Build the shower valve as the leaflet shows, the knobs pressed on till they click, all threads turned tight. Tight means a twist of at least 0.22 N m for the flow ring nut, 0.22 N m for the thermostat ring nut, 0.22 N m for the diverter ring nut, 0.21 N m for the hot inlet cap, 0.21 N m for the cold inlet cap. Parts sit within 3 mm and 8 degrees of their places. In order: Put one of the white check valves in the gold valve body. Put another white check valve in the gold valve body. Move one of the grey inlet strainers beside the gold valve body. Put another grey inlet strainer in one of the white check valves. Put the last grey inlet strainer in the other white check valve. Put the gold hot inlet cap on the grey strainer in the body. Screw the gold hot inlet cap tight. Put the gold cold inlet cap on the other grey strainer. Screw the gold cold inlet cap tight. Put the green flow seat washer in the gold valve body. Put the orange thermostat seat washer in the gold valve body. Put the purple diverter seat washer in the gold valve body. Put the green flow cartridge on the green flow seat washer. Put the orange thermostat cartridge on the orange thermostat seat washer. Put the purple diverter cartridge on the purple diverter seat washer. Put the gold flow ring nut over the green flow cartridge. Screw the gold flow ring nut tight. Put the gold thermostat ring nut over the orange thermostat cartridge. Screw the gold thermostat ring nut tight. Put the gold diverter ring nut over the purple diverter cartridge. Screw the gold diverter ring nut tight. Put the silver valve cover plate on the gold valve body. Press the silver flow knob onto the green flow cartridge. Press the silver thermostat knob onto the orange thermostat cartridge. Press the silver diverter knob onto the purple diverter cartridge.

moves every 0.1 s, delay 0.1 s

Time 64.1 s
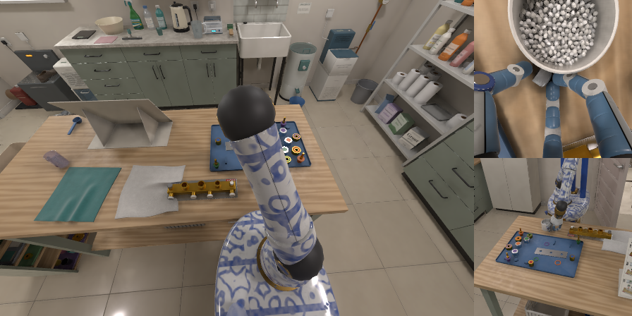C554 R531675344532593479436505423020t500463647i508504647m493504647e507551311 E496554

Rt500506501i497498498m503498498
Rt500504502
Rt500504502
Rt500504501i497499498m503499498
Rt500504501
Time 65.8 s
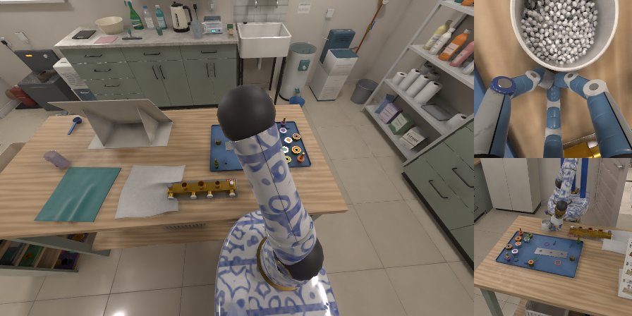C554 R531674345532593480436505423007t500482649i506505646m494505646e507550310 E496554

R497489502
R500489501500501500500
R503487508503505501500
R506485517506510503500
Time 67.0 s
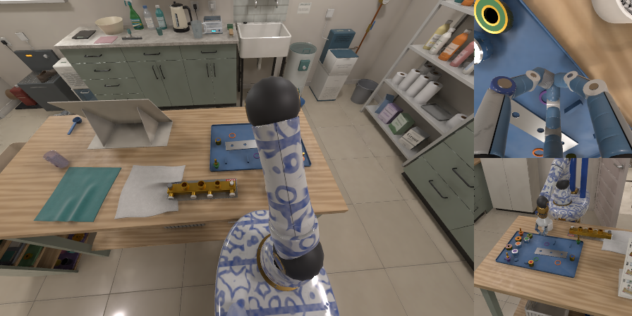C554 R540666376508600494405505468007t500482649i506505646m494504646e519552320 E496554

R506510515504509504500e505509512
R503510507502506503500
R500509502
R500508500501501500500
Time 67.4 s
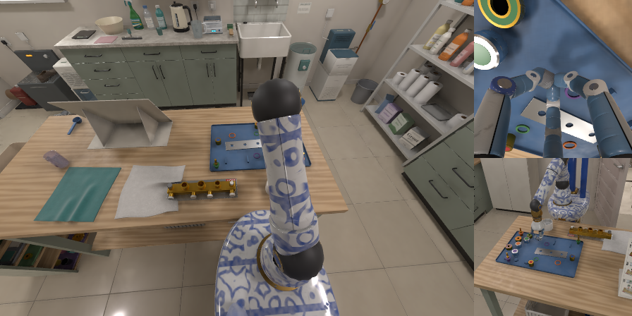C554 R544670384500600499401500485007t500482649i506505646m494504646e523556326 E496554

R500507499501500500500
R499505500
R500504500
R500503500
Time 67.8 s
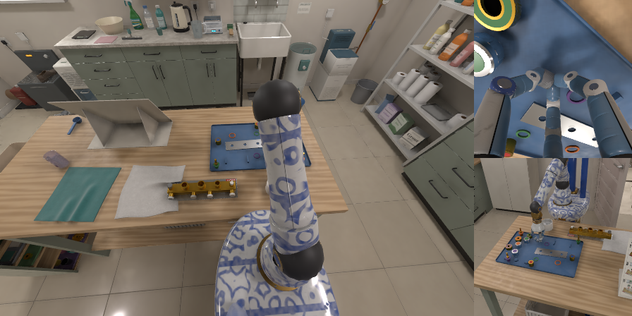C554 R543673384500600500401500485007t500482649i506505646m494504646e522557327 E496554

hold
hold
hold
Rt500496499i500498501m500499501
Ri499496500m501498501
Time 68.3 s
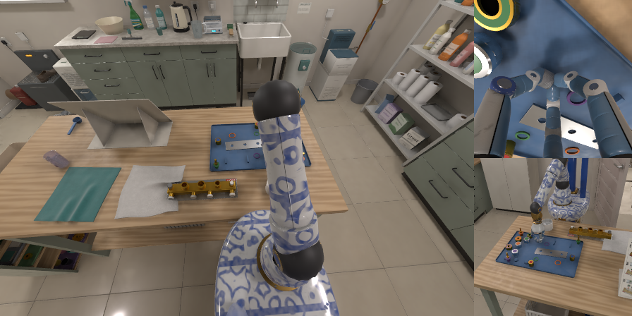C554 R543674384500600500401500485007t500482649i506505646m494504646e523557327 E496554

Rt500496499i499495500
Rt500496499i499498500m501500500
Rt500496499i499501500m500501500
Rt500496499
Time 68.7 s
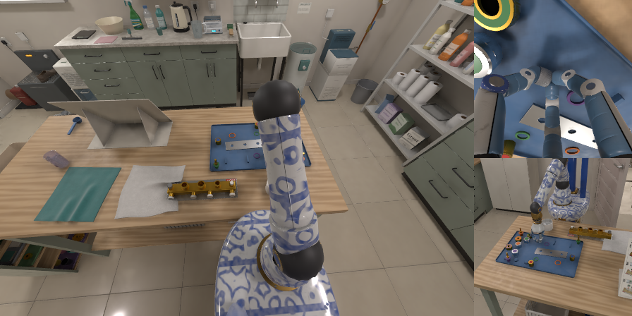C554 R543674384500600500401500485011t500475648i507502647m493503647e523557327 E496554

Rt500495499
Rt500494500
Rt500493500
Rt500493500
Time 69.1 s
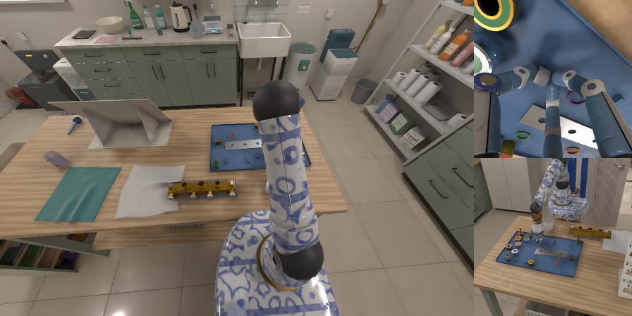C554 R543674384500600500401500485015t500469647i507503647m492504647e523557327 E496554

Rt500493500
Rt500493500
Rt500492500
R499499499
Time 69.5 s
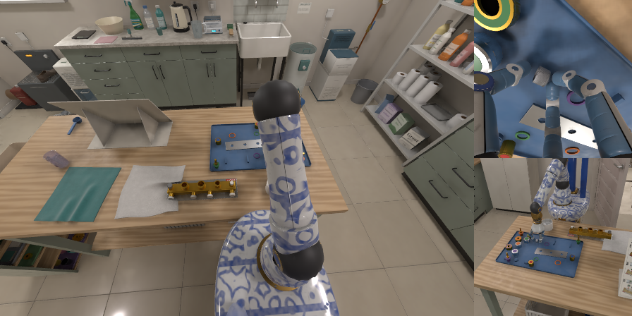C554 R543674384500600500401500485021t500460647i507503647m492504647e523557327 E496554

R497499499
R497498500
R498496500
R499492500
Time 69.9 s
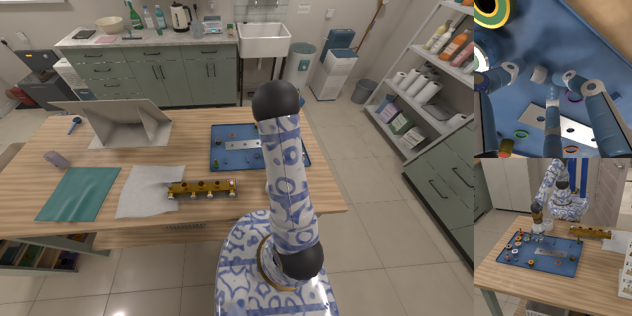C554 R542673384500600500401500485024t500456647i507503647m492504647e522557326 E496554

R499489499
R500487499
R500487500500501500500
R500491501500504499500
